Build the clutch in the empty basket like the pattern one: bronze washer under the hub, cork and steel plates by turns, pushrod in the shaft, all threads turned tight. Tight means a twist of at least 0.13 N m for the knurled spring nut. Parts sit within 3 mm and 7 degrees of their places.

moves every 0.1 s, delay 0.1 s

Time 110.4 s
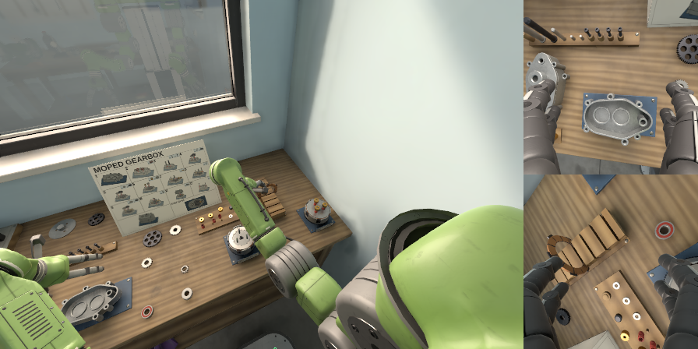C547 R503667367532591525474534410114t518435647i518565647m482565647r482435647e524628288 L367657297471591531590515542126t518574647i518426647m482426647r482574647e440627230

R513506530527534521500
R511508528527532516500
R510510525525527511500
R509511518517518506500
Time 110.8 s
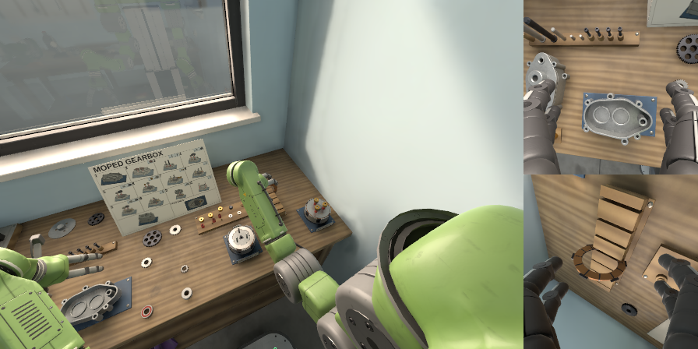C547 R508669380525586545427547450114t518435647i518565647m482565647r482435647e529636287 L367657297471591531590515542126t518574647i518426647m482426647r482574647e440627230

R507510510510509503500
hold
hold
R500500499500500499500
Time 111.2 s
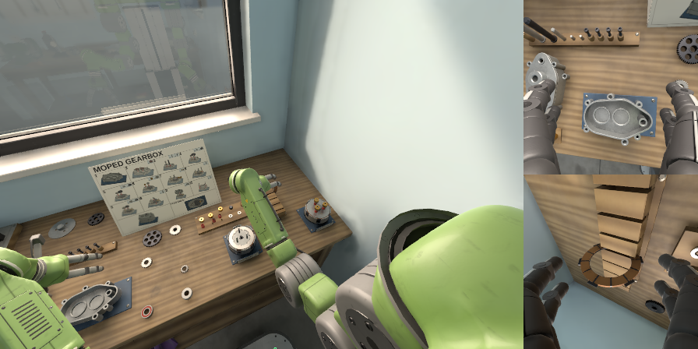C547 R510672384527580553420549466114t518435647i518565647m482565647r482435647e530640286 L367657297471591531590515542126t518574647i518426647m482426647r482574647e440627230

hold
hold
R501500499
hold
R500497497500500501500t500506500i500494500m500494500r500506500
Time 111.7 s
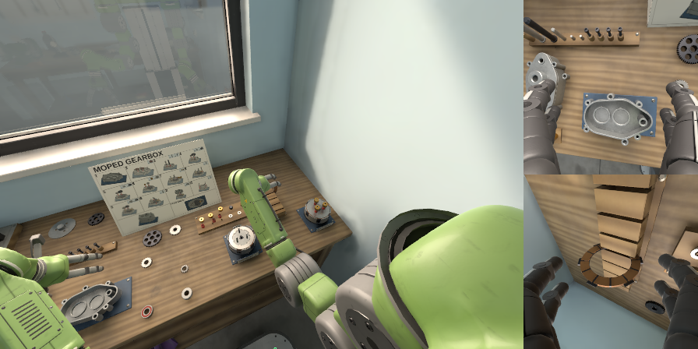C547 R510672384528580553421550466114t518435647i518565647m482565647r482435647e530640286 L367657297471591531590515542126t518574647i518426647m482426647r482574647e440627230

R499493494499500501500t500512500i500489500m500489500r500511500
R494490486497501503500t500511500i500488500m500488500r500512500
R486489473493501507500t500508500i500488500m500488500r500511500
R480490460490501510500t500504500i500495500m500495500r500505500
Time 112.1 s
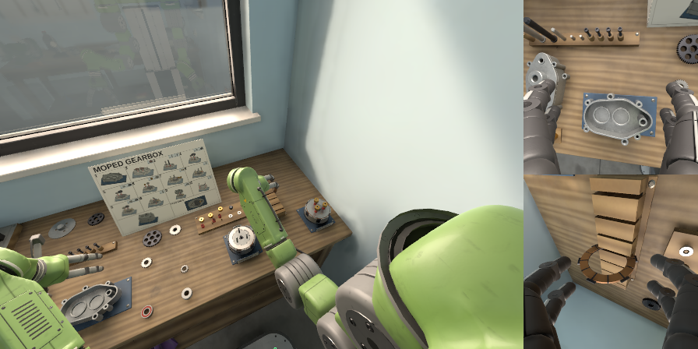C547 R508670380526583550419546465092t518446647i518554647m482554647r482446647e529640285 L367657297471591531590515542126t518574647i518426647m482426647r482574647e440627230

R476493452487501512500t500504500i500496500m500496500r500504500
R474496448486501514500t500496500i500496500m500496500r500504500
R472498446485501514500t500500501i500489500m500489500r500511500
R473500447485501514500t500502500i500499500m500499500r500501500
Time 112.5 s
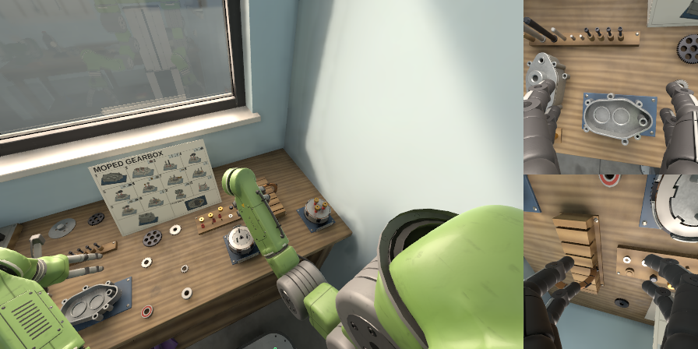C547 R497668360510593534412524460084t518447647i518547646m482548647r482453647e531639280 L367657297471591531590515542126t518574647i518426647m482426647r482574647e440627231

R475502452486501513500t500505500i500498500m500498500r500502500
R481505462489501510500i500505500m500505500r500495500
R488507475492501506500
R495506488m500503500r500497500
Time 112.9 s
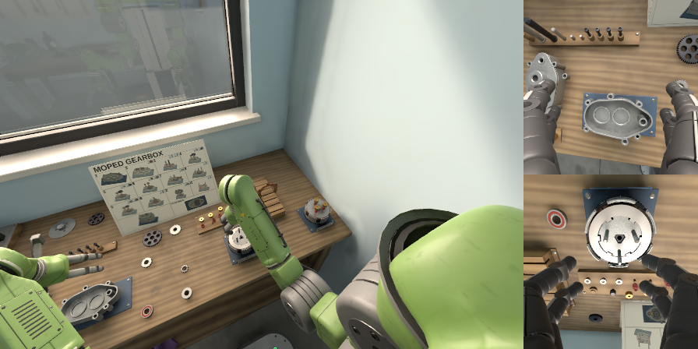C547 R487669342495598519409503459078t518452647i518546647m482546647r482454647e532639275 L367657297471591531590515542126t518574647i518426647m482426647r482574647e440627231

R498502495498500501500
R500500499
hold
hold
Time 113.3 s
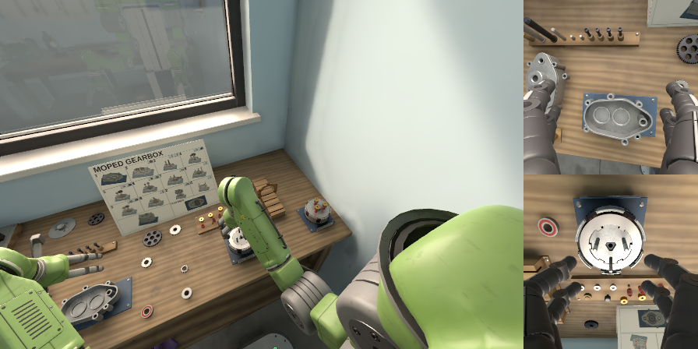C547 R486670340494599516409501459080t518452647i518548647m482548647r482452647e533639274 L367657297471591531590515542126t518574647i518426647m482426647r482574647e440627231

R501500499501495501500t500505500i500495500m500495500r500505500
R500500498501489502500
R499501497502481502500t500505500i500495500m500495500r500505500
R499501497503474503500i500495500m500495500r500505500
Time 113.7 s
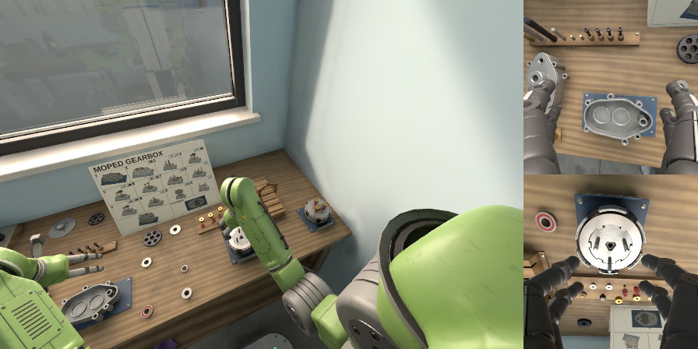C547 R485670340490598516414500449072t518456647i518544647m482544647r482456647e533640273 L367657297471591531590515542126t518574647i518426647m482426647r482574647e440627231

R499502497503470504500t500504500i500495500m500495500r500505500
R499502497503469504500t500504500i500496500m500496500
R499504497503471503500i500495500m500495500r500505500
R499505497503476502500i500499500m500499500r500501500
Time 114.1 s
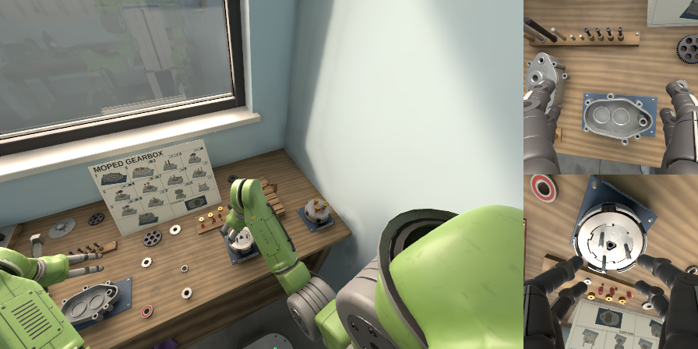C547 R484672339478597513447499415061t518461647i518538647m482538647r482462647e537641271 L367657297471591531590515542126t518574647i518426647m482426647r482574647e440627231

R500509498502485502500t500501500
R501512498501493501500
R501512499
R501510499
